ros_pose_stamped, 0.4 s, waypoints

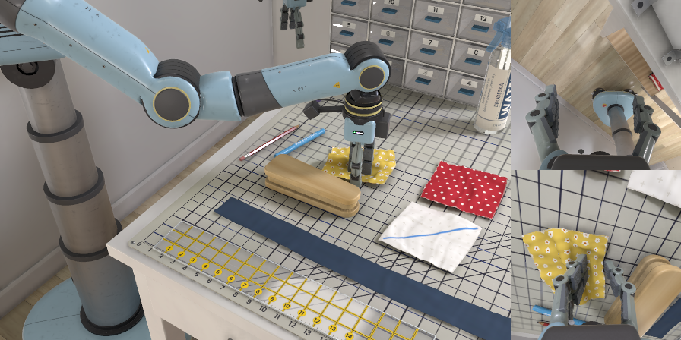R 589 -340 10, 2 1 -100, -50 -87 -2, 28. L 614 242 31, 0 0 -100, 0 -100 0, 104. Camera 265 -1106 665, 13 78 -61, 98 -20 -4
right_pose: {position: {x: 0.5886, y: -0.3397, z: 0.0095}, orientation: {x: -0.966, y: 0.258, z: -0.007, w: 0.008}}
right_gripper: {position: 0.0278}
left_pose: {position: {x: 0.6145, y: 0.2416, z: 0.0305}, orientation: {x: -1.000, y: 0.000, z: 0.000, w: 0.000}}
left_gripper: {position: 0.1040}

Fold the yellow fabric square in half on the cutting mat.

right_pose: {position: {x: 0.5908, y: -0.3354, z: 0.0058}, orientation: {x: -0.966, y: 0.258, z: -0.004, w: 0.006}}
right_gripper: {position: 0.0166}
left_pose: {position: {x: 0.6151, y: 0.2412, z: 0.0303}, orientation: {x: -1.000, y: 0.000, z: 0.000, w: 0.000}}
